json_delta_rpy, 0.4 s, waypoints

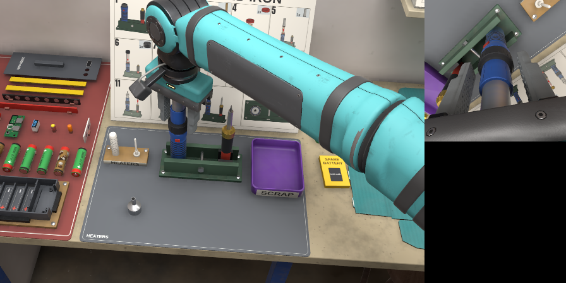R 793 29 140, 0 1 -100, 93 36 0, 50. Camera 291 373 814, 49 -42 -77, -60 -80 5

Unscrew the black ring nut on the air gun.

{"arm": {"position": {"x": -0.1, "y": 0.4, "z": 0.3}, "rotation": {"roll": -0.5, "pitch": 0.0, "yaw": -55.7}}}
